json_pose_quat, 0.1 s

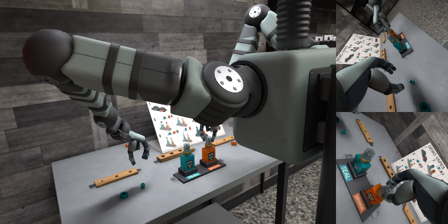R 404 -48 124, 1 3 -100, 93 36 2, 21, tips 12 21 104, 20 54 106, 6 55 105, -8 36 47. L 410 258 124, -1 -1 -100, -33 94 0, 38, tips 13 -14 105, 20 -65 105, 6 -65 106, -8 -34 55. Base. Camera -240 497 451, 85 -48 -24, -50 -86 -7
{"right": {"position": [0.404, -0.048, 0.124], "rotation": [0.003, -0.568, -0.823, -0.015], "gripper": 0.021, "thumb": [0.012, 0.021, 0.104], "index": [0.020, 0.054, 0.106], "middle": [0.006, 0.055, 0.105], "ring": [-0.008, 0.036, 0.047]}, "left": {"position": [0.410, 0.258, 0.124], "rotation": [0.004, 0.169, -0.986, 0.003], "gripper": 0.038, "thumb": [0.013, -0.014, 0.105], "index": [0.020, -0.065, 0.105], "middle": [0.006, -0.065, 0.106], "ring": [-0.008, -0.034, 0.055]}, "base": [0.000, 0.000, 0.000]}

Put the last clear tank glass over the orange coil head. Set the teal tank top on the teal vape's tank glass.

{"right": {"position": [0.404, -0.047, 0.124], "rotation": [0.003, -0.568, -0.823, -0.014], "gripper": 0.022, "thumb": [0.012, 0.020, 0.104], "index": [0.020, 0.055, 0.105], "middle": [0.006, 0.056, 0.105], "ring": [-0.008, 0.035, 0.047]}, "left": {"position": [0.410, 0.287, 0.093], "rotation": [0.004, 0.266, -0.964, 0.004], "gripper": 0.043, "thumb": [0.013, -0.012, 0.105], "index": [0.020, -0.067, 0.105], "middle": [0.006, -0.067, 0.106], "ring": [-0.008, -0.033, 0.056]}}
